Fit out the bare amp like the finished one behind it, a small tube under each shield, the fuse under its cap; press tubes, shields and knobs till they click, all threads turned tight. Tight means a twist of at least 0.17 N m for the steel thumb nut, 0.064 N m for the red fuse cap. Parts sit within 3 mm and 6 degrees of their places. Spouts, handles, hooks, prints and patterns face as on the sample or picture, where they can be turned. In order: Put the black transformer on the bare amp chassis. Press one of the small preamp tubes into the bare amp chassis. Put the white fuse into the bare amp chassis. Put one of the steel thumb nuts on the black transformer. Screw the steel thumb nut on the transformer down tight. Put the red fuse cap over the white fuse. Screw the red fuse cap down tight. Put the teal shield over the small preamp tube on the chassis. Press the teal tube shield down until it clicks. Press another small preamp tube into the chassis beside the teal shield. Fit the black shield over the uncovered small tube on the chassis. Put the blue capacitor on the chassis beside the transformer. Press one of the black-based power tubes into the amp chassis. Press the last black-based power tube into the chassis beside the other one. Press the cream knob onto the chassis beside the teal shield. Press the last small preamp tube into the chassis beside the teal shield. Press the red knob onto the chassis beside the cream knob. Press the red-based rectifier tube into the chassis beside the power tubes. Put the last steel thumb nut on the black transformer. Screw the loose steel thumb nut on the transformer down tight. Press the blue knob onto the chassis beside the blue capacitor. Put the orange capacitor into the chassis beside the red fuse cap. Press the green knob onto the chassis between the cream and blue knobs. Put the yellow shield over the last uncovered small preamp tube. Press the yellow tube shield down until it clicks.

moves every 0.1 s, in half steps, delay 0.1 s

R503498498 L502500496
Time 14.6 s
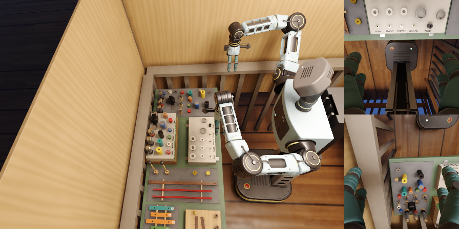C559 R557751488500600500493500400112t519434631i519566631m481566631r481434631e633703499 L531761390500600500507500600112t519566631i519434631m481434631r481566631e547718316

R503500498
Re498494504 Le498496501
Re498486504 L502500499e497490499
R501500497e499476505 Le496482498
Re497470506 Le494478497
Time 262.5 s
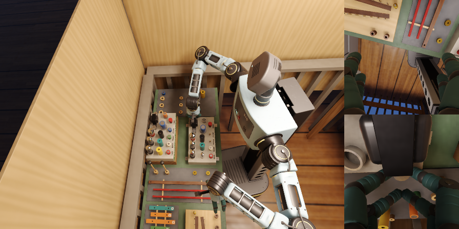C559 R496820439502598521401500510021t519481630i519519631m481507627r481493628e518745498 L516765298500600500480500598112t519566631i519434631m481434631r481566631e581723259

R503500510488506502500t500497500i500503500m500503500r500497500
R501500518478494503500t500497500i500503500m500504500r500496500
R501502525470486503500t500497500m500503500r500497500
R502500527468482504500t500503500i500498500m500509503r500491503
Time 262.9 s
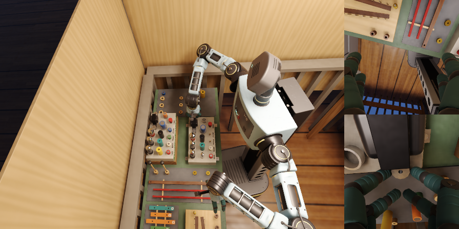C559 R496821441501599511401500510027t519478631i519521631m481511627r481490628e523741502 L516765298500600500480500598112t519566631i519434631m481434631r481566631e581723259

R495500525474486504500t500503500i500494499m500503502r500497502
R485498521i500497500m500506503r500493503
R482498516t500502499i500496499m500499500r500501500
R483500507t500506498i500491497m500492498r500507497
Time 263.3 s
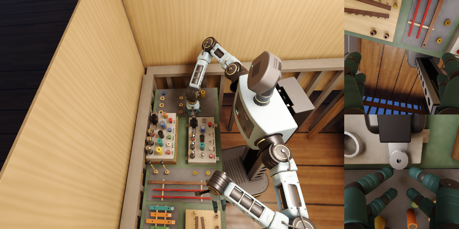C559 R495821445500600500400500504020t519481630i519518631m481516630r481484630e529736506 L517764298500600500479500598112t519566631i519434631m481434631r481566631e580723259

R493500483t500501500i500497500m500499500r500501500
R502500460t500504499i500493498m500494498r500505498
R502498443t500498502i500505502m500507502r500493502
R499498434t501498502m500506502r500494502
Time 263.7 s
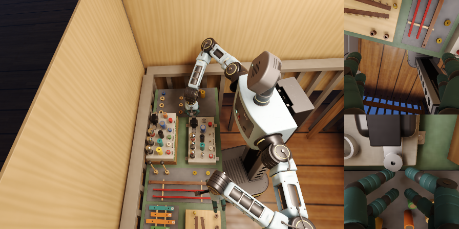C559 R494821442500600500400500504016t517480631i519512629m481511629r481488629e527738504 L517764299500600500480500598112t519566631i519434631m481434631r481566631e580723259

R515498445
R536498472t502506499
R538500514t501505498
R524500545t500502499
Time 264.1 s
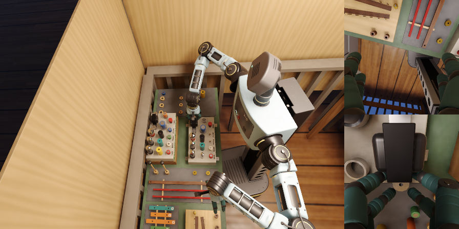C559 R497821435500600500400500504019t519482631i519517631m481517631r481483631e525740503 L516765297500600500479500598112t519566631i519434631m481434631r481566631e580723259

R515500564
R512500567
R489500547t500499500i500492498
R462500518i500491498
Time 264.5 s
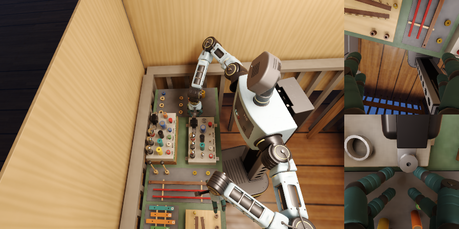C559 R499821445499600499400500504022t519482631i519520632m481517631r481482631e531735507 L517764298500600500480500598112t519566631i519434631m481434631r481566631e581723259

R461500482i500497499
R478500456
R490498440i500501500
R495496437
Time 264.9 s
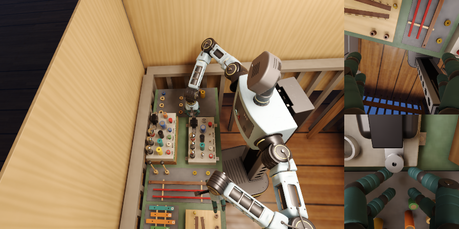C559 R494821441500600500400500504024t518476632i519517631m481517631r481482631e526739504 L516764298500600500480500598112t519566631i519434631m481434631r481566631e580723259

R515498452t501506499
R537500478t500508499
R538500516500502500500
R524500545t500501500
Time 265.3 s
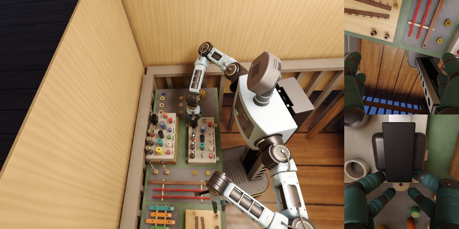C559 R497821435500600500400500504019t519483631i519518631m481517631r481482631e525741503 L516765297500600500479500598112t519566631i519434631m481434631r481566631e580723259

R515500562t500499500
R512500567
R489500547i500492499
R464500519i500491498
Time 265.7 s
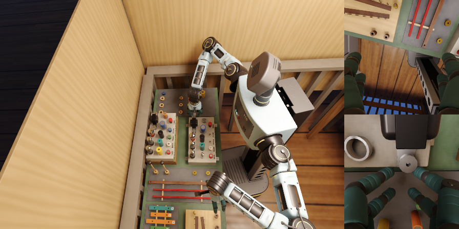C559 R499821444500600500400500505023t519482631i519522632m481517631r481482631e530736506 L516764298500600500479500598112t519566631i519434631m481434631r481566631e581723259

R461500482i500497499
R478500456
R490500440i500501500e451530471
R497498436e453530470
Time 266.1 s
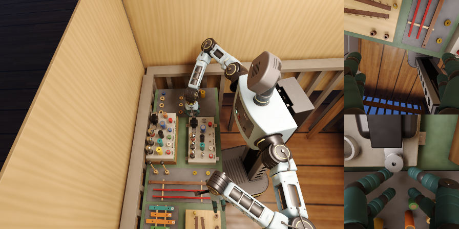C559 R494821441501600500400501504024t517477632i519517631m481517631r481482631e526739504 L516764298500600500480500598112t519566631i519434631m481434631r481566631e580723259

R515498452t501506499
R537500478t501508498
R538500516
R524500545t500501500
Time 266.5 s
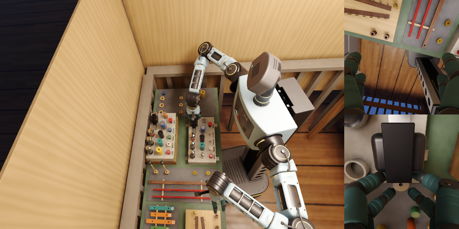C559 R497821435500600500400500504018t519483631i519517631m481517631r481482631e524740503 L516765297500600500479500598112t519566631i519434631m481434631r481566631e580724259

R515498562t500499500
R516500568
R516500552t500499500i500492499
Ri500491498
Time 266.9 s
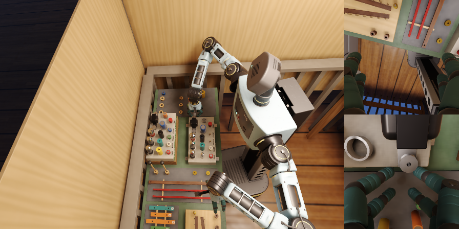C559 R500821445500600500400500505022t519482631i519520631m481517631r481482631e532734507 L516764298500600500480500598112t519566631i519434631m481434631r481566631e581724259

Ri500497499
hold
Ri500501500
R502500499
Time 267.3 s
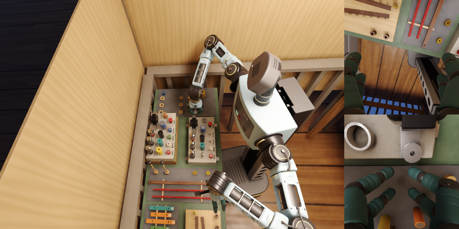C559 R500821446500600500400500505019t519482631i519517630m481517631r481482631e532734507 L516765298500600500480500598112t519566631i519434631m481434631r481566631e580724259

R489500499
R463498495
R454498480
R469498461
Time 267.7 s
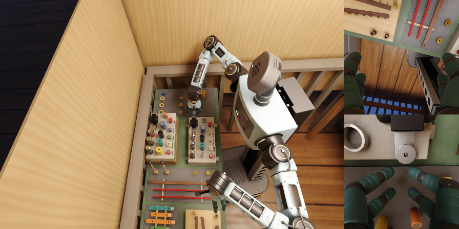C559 R495821445500600500400500505019t519482631i519517631m481517631r481482631e530736506 L517764298500600500479500598112t519566631i519434631m481434631r481566631e580724259

R488498445
R494498437
R503498443
R529500464t501508499
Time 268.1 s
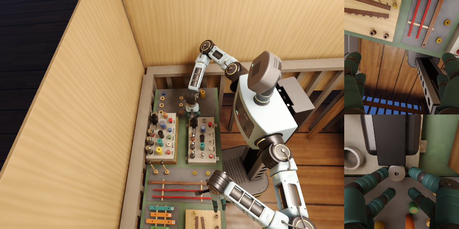C559 R494821436500600500400500504024t518477632i519518631m481517631r481482631e523741502 L517764298500600500480500598112t519566631i519434631m481434631r481566631e580724259

R541500498t501507499
R533500532t500502500
R518498553
R514500567t500499500
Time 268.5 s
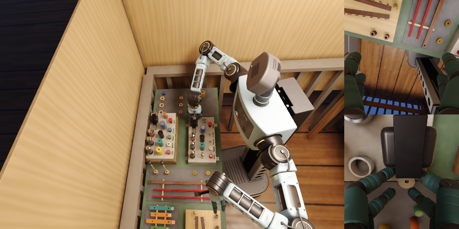C559 R498821438499600500400499504024t519483631i519524632m481517631r481482631e527739504 L516765298500600500479500598112t519566631i519434631m481434631r481566631e581724259

R501500558t500499500
R473502535t500499500i500490498
R459500502i500493499
R472500469i500498500
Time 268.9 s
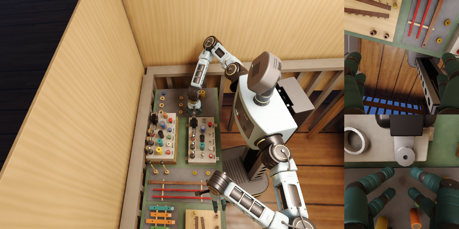C559 R496821445500600500400500505019t519482631i519517631m481517631r481482631e530736506 L517764298500600500480500598112t519566631i519434631m481434631r481566631e580724259

R486498448
R494498437i500501500
R503498441
R528500462t501508498i500501500
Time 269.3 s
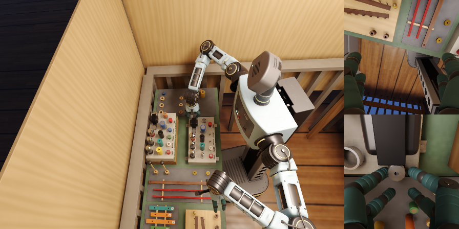C559 R494821438500600500400500504025t518476632i519517631m481517631r481482631e525740503 L517764298500600500480500598112t519566631i519434631m481434631r481566631e580724259

R541500498t500507498
R533500532t500502499
R519498555
R514500567t500499501
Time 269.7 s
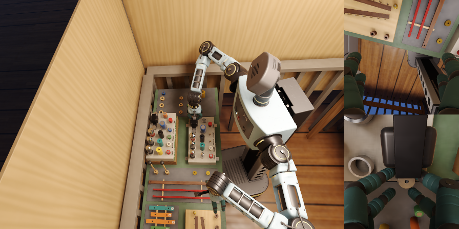C559 R498821438499600500400499504024t519483630i519524632m481517631r481482631e527739504 L516765298500600500479500598112t519566631i519434631m481434631r481566631e581724259

R503502558t500499501i500494499
R473502535i500491498
R459500502t500499500
R470498469i500498500
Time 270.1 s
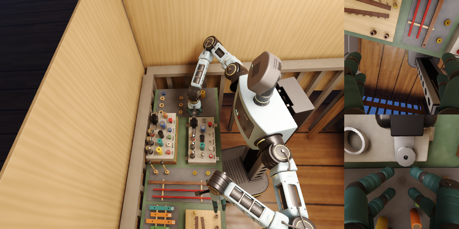C559 R496821445500600500400500505019t519482631i519518631m481517631r481482631e530736506 L517764298500600500480500598112t519566631i519434631m481434631r481566631e580724259

R486498446
R493498435e451532469
R505498442t501504499
R529500464t501508499
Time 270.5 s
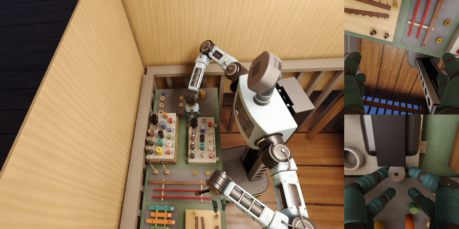C559 R494821436500600500400500504024t518477632i519518631m481517631r481482631e523741502 L517764298500600500480500598112t519566631i519434631m481434631r481566631e580724259

R541500498t501507499
R533500532t500502500
R519498555
R514498567t500499500
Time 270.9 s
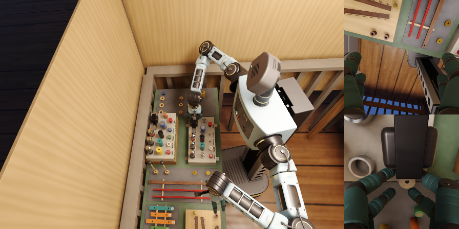C559 R498821438499600500400499504024t519483631i519524633m481517631r481482631e526739504 L516765298500600500479500598112t519566631i519434631m481434631r481566631e581724259

R501500558t500499500
R473500535t500499500i500490497
R459500502
R472500469i500498499
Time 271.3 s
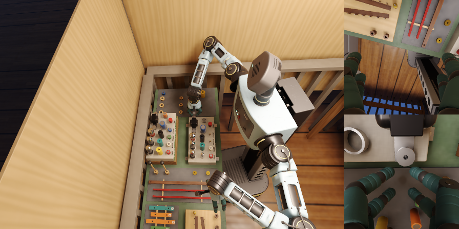C559 R496821445500600500400500505019t519482631i519517631m481517631r481482631e530736506 L517764298500600500480500598112t519566631i519434631m481434631r481566631e580724259

R486500448i500501500
R491498436
R503498443
R529500464t501507498
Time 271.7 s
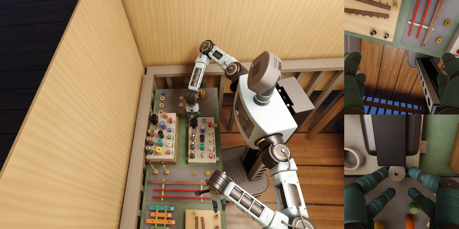C559 R494821436500600500400500504024t518478632i519518631m481517631r481482631e523741502 L517764298500600500480500598112t519566631i519434631m481434631r481566631e580724259

R541500498t501507498
R533500532t500502499
R518498553
R513500565t500499501i500499500
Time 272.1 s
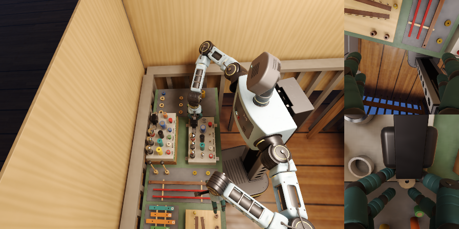C559 R498821438499600500400499504025t519483630i519524632m481517631r481482631e527739504 L516765298500600500479500598112t519566631i519434631m481434631r481566631e581724259

R516500560t500499501i500493499
R514500540i500490498
hold
Ri500498500
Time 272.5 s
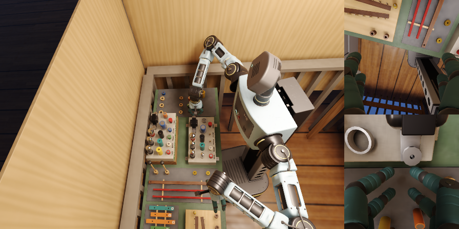C559 R500821445500600500400500505020t519482631i519518631m481517631r481482631e532735507 L517764298500600500480500598112t519566631i519434631m481434631r481566631e581724259

hold
hold
R475500499i500501500
R452500494
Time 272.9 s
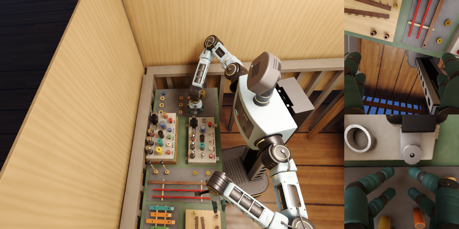C559 R500821445500600500400500505019t519482631i519517631m481517631r481482631e532734507 L516765298500600500480500598112t519566631i519434631m481434631r481566631e580724259

R457500475
R478498454
R490498440
R495498435
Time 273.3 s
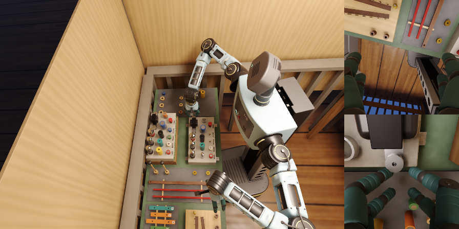C559 R494821441501600500400501504025t518477633i519518631m481517631r481482631e526739504 L516764298500600500480500598112t519566631i519434631m481434631r481566631e580724259

R515500452t501506498
R537500478t501508498
R538500516
R524498545t500501500
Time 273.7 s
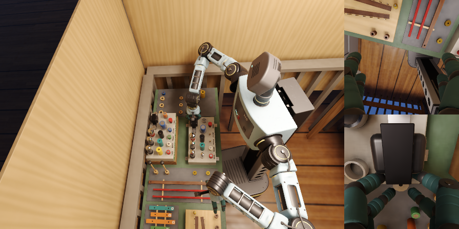C559 R497821435500600500400500504019t519483631i519518631m481517631r481482631e524741503 L516765297500600500479500598112t519566631i519434631m481434631r481566631e580724259

R517498562t500499500
R511500565
R489502547i500492498
R462500520i500491498
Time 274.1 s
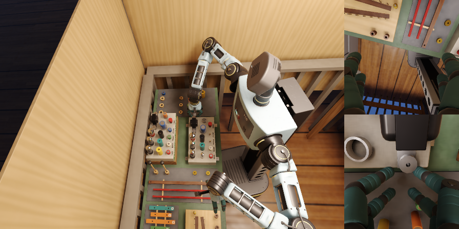C559 R498821444500600500400500505022t519482631i519520631m481517631r481482631e531735507 L517764298500600500480500598112t519566631i519434631m481434631r481566631e581724259

R462500484i500497499
R478500456
R490500440e454530472
R497498434i500501501
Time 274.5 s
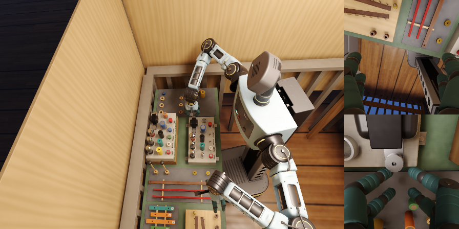C559 R494821442501600500400501504023t518478632i519517631m481517631r481482631e528738505 L516764298500600500480500598112t519566631i519434631m481434631r481566631e580724259

R515498452t501506499
R537500478t500508498
R538500516t500505499
R524500545t500502500
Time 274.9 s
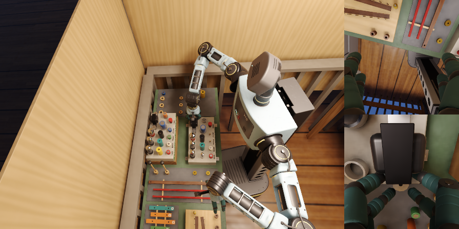C559 R497821435500600500400500504019t519483631i519518631m481517631r481482631e524741503 L516765297500600500479500598112t519566631i519434631m481434631r481566631e580723259

R516498560t500499501
R511500565i500496499
R489500547i500492498
R462500520i500491497
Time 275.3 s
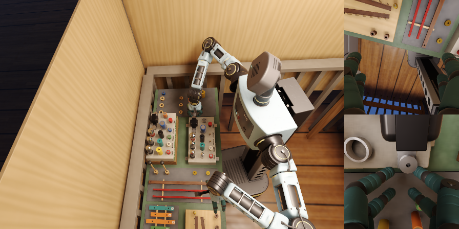C559 R499821444500600500400500505021t519482631i519520632m481517631r481482631e531735507 L517764298500600500480500598112t519566631i519434631m481434631r481566631e581723259

R462498484i500497499
R478500456i500500499
R490498440i500501501
R493498435t501496499i500506500m500506500r500494500
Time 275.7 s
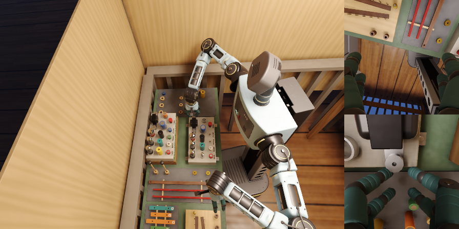C559 R494822441501600500400501504024t517477633i519517631m481517631r481482631e526739504 L516764298500600500480500598112t519566631i519434631m481434631r481566631e580723259

R501498449t501498498i500507500m500507500
R513498473501498502500t501501498
R520498511500486500500i500503500m500503500r500497500
R515498535500470500500
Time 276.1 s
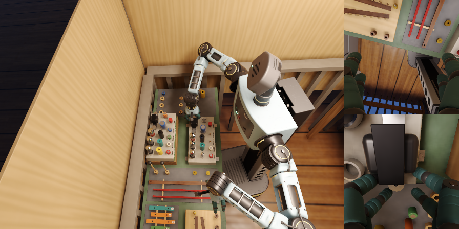C559 R495821435500600500400500502032t518475631i519524631m481524631r481477631e523741502 L516765297500600500479500598112t519566631i519434631m481434631r481566631e580723259

R505498536500458500500
R498500521500456500500t500501500
R496500507500468500500
R498500501500482500500
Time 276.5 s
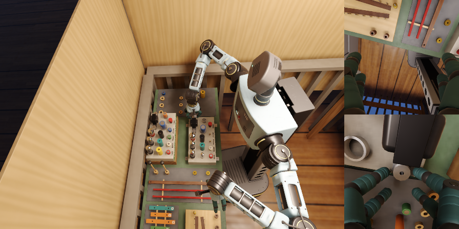C559 R495821439500600500402500480032t518476631i519524631m481524631r481476631e526739504 L517764298500600500479500598112t519566631i519434631m481434631r481566631e581723259

R500500500
hold
hold
hold
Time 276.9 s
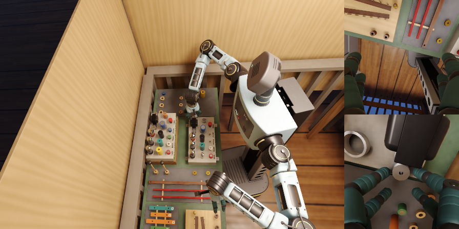C559 R495821439500600500403500477031t518476631i519524631m481524631r481476631e526739504 L516765298500600500480500598112t519566631i519434631m481434631r481566631e581723259

R504498501500508500500
R504498501500516500500t500504500i500496500m500495500r500505500
R505498503500516500500
R504500501t500504500i500496500m500495500r500505500
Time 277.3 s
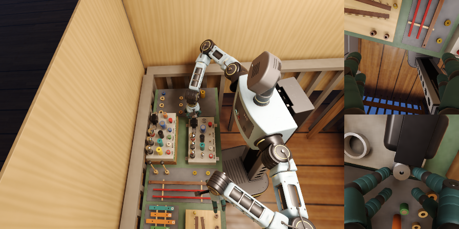C559 R495821440500600500402500483026t518479631i519521631m481521631r481479631e526739504 L516765298500600500480500598112t519566631i519434631m481434631r481566631e581723259

R502502501t500504500i500496500m500495500r500504500
Ri500495499m500495499r500505499
R502504501t500511496i500481493m500481492r500519492
Rt500519491i500470485m500471484r500529484
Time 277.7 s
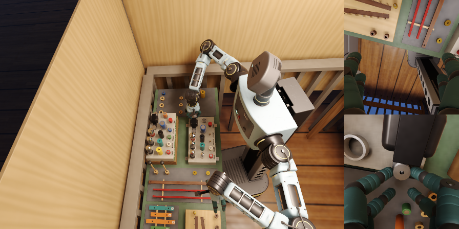C559 R495821440500600500401500484020t518482631i519518631m481513630r481486630e526739504 L516764298500600500479500598112t519566631i519434631m481434631r481566631e581723259

Ri500472486m500476487r500525487
R502500501500502500500t500517494i500473488m500486493r500515493
R504498501500514500500t500515494i500475489m500488494r500512494
R506498500500526500500t500518493i500470485m500483491r500517491
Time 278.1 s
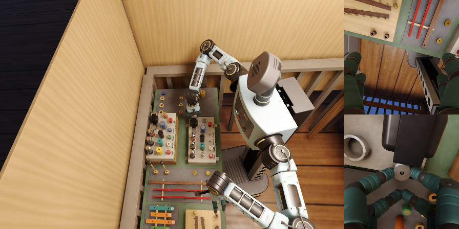C559 R495822440500600500401500486018t518484630i519518630m481506627r481495627e526739504 L516765298500600500480500598112t519566631i519434631m481434631r481566631e581723259

R506500500500536500500t500528485i500457471m500470478r500529478
R509500502500540500500t501532480i500453463m500466471r500534471
R509500502500542500500t501533480i500453463m500466470r500534470
R508500500500544500500
